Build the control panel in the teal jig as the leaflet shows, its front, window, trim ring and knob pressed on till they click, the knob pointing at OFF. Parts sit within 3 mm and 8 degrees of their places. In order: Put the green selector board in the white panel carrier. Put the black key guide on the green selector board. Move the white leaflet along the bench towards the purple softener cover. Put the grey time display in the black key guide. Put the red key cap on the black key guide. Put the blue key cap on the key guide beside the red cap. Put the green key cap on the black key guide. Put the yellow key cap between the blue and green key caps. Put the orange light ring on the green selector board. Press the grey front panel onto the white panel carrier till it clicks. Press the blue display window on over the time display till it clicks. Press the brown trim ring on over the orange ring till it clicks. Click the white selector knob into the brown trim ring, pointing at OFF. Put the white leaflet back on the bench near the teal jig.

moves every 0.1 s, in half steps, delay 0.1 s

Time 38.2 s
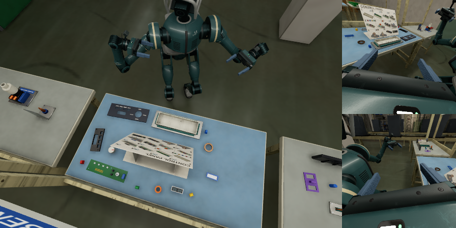C567 R464687432597518486490477403110e400750455 L590714417415523453453503588110e630762486

hold
R500496500 L500496500
R500488500e500488500 L500488500e500488500
R500478500e502478500 L500478500e500476500
R500466500e502468500 L500466500e498466502
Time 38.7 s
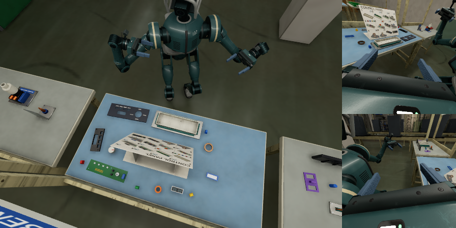C567 R464685432597518486490477403110e400749455 L590712417415523453453503588110e631761485

R500458500e500458500 L500458500e500458500
R500448500e496448500 L500448500e504450496
R500448500e496448498 L500448500e504452496
R500454500e498454500 L500454500e502456498
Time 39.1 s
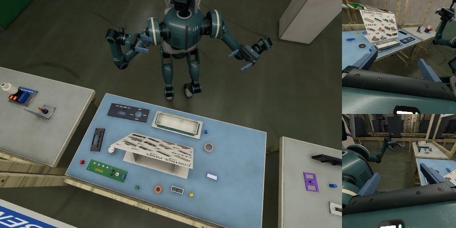C567 R464675432597518486490477403110e399740455 L590702417415523453453503588110e631752485

R500458500e500458500 L500458500e500458500
R500458500e500458500 L500458500e500458500
R500458500e500458500 L500458500e500458500
R500460500e500460500 L500460500e500460502
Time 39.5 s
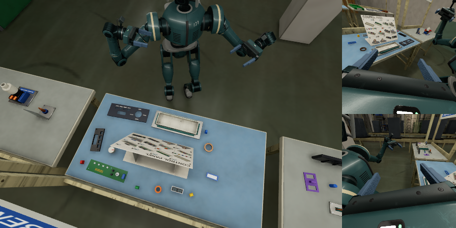C567 R464666432597518486490477403110e399730455 L590693417415523453453503588110e631743485

R500458500e500460500 L500458500e500460500
R500460500e500460500 L500460500e498460500
R500460500e500460500 L500460500e498460500
R500460500e500460500 L500460500e500460502
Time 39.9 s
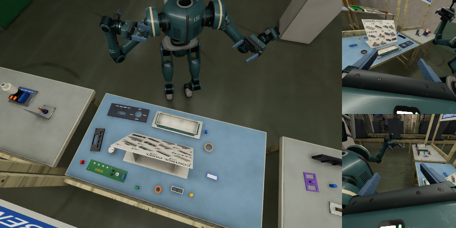C567 R464657432597518486490477403110e399721455 L590684417415523453453503588110e631734485

R500460500e500460500 L500460500e500460500
R500460500e500462500 L500460500e500460500
R500460500e500462500 L500460500e500460500
R500460500e500460500 L500460500e500460500
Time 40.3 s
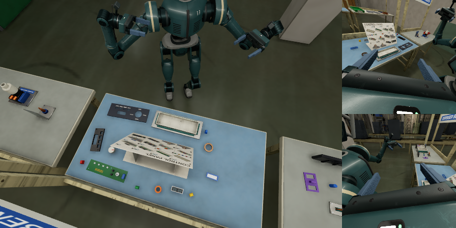C567 R464648432597518486490477403110e399713455 L590676417415523453453503588110e631726485

R500460500e500460500 L500460500e500460500
R500462500e502464500 L500462500e498462502
R500470500e506470502 L500470500e494466504
R500482500e506482504 L500482500e494478506
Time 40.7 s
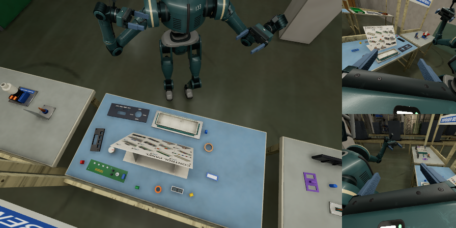C567 R464641432597518486490477403110e399704455 L590668417415523453453503588110e631717485

hold
hold
L500498500
hold
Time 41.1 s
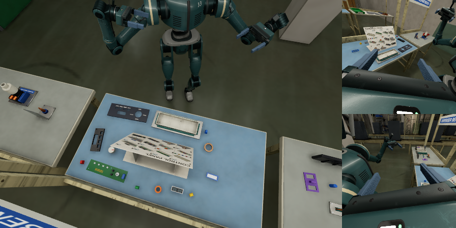C567 R464639432597518486490477403110e400702455 L590666417415523453453503588110e630714486

hold
R500498500
B505499497
B514498492
B524497487
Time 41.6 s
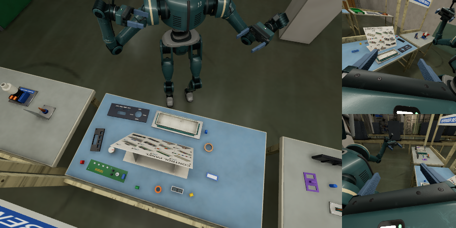C567 R464638431597518485490477403110e400702455 L590666416414523454453503588110e630714485

B533496482
B541494478
B548492473
B555491470
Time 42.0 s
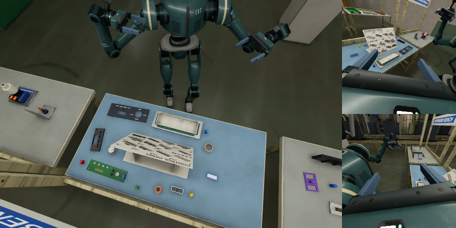C567 R459639419596518480484477404110e397702448 L584666397412523459458503591110e629714466

B561491467
B565490464
B567489462
B569488461
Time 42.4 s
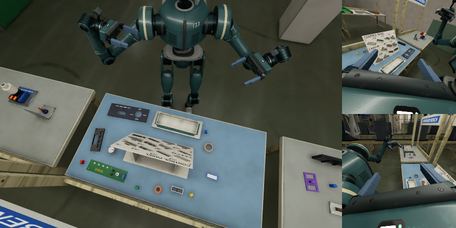C567 R450639398594518470475477406110e391702434 L572666364408523468467503595110e623714430

B570488461
B570489461
B568489462
B565490464
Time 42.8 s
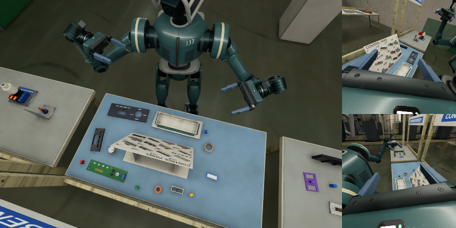C567 R436639376590518460464477410110e381702419 L553666328405523479479503598110e612714388

B560490467
B555491470
B548493473
B541494477
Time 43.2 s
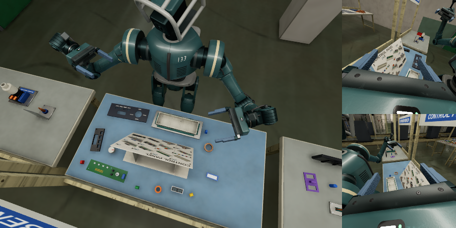C567 R422639359585518451456477413110e372702406 L534666300404523488488503599110e598714352

B532495482
B524497487
B514498492
hold
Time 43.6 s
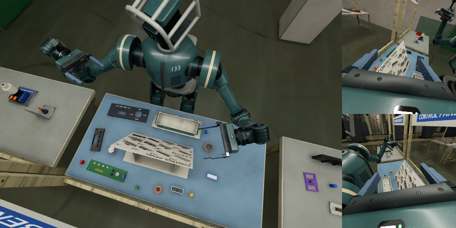C567 R415639351583518447452477416110e366702400 L524666287403523492493503600110e589714333

hold
hold
hold
hold
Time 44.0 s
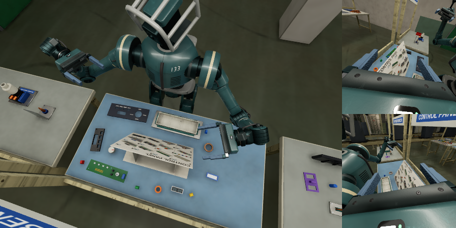C567 R415639351583518447451477416110e365702399 L523666286403523493493503600110e588714331

hold
hold
R497522484502502504460
R494546464506504508460
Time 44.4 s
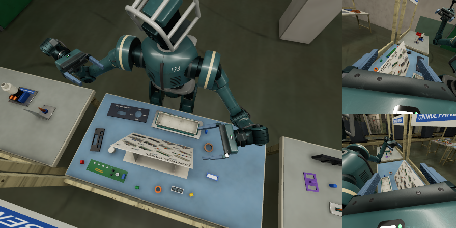C567 R414639351583518447451477416110e365702399 L523666286403523493493503600110e588714331

R491568446511506511460
R488582437513508515460
R488588433515508517460
R488588431517508517460
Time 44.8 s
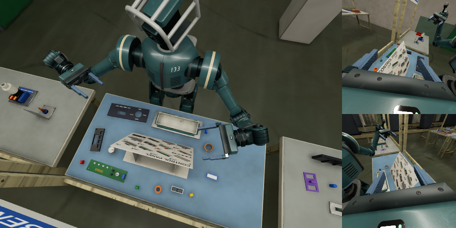C567 R412654339578530445449479416073e367706400 L523666286403523493493503600110e588714331

R488586429517510517460
R487584427517510517467
R487582427517510517500
R487582425517512519500
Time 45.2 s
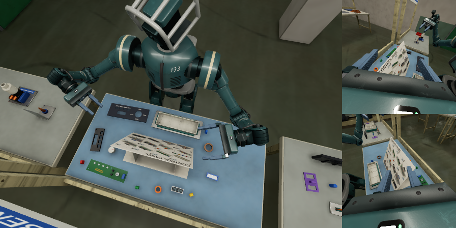C567 R410670326571544445447483417042e368706401 L523666286403523493493503600110e588714331

R487580425519512519500
R487578423519510519500
R489576423519510519500e511498443
R491576422519512517500
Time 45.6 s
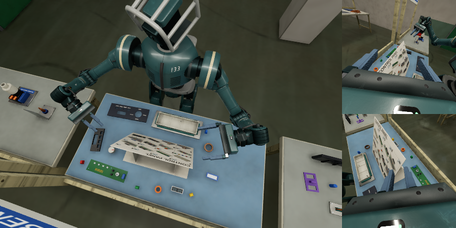C567 R406689308559562448442488419027e367704394 L523666286403523493493503600110e588714331

R493578422519512517500
R493580424519510517500
R496580428519510517500
R496582432519512517500
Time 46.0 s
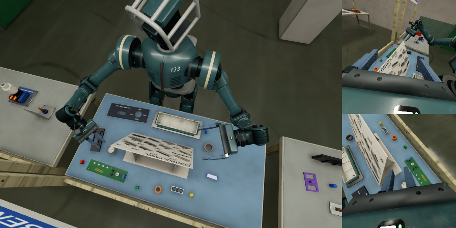C567 R404707292548575454437492422027e371704381 L523666286403523493493503600110e588714331

R498584434519512517500
R500586436519510515500
R504588440519510515500
R507590443517510515500
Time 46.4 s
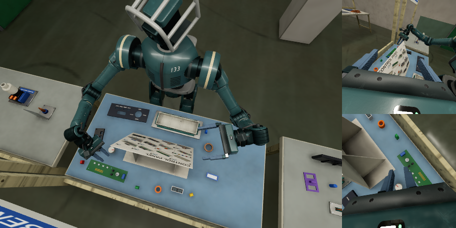C567 R404723280537585462433496426027e378704369 L523666286403523493493503600110e588714331

R507590445517510513500e553504445
R509588449515510511500e557502444
R510572459513508509500e549498455
R506552472508504507500
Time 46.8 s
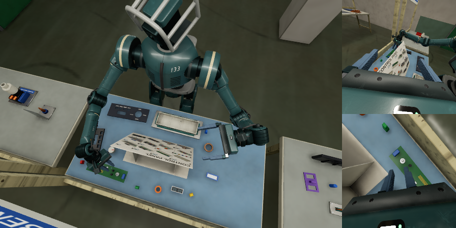C567 R405745267526593473428500431027e388705357 L523666286403523493493503600110e588714331

R501526484504502504500
R500508494500502502500
hold
hold
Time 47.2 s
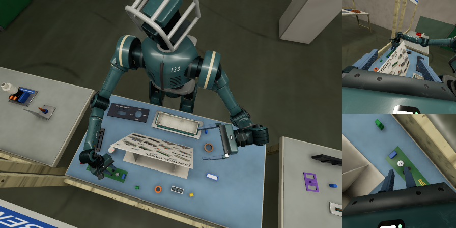C567 R405750264523594475427500432027e393704352 L523666286403523493493503600110e588714331

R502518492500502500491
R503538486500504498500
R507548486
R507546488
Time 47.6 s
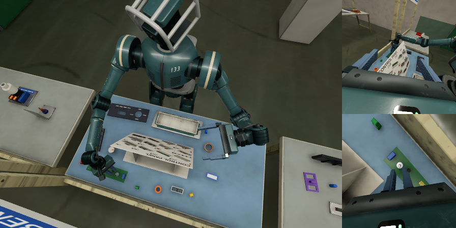C567 R406755263523594475426500433018e395704351 L523666286403523493493503600110e588714331

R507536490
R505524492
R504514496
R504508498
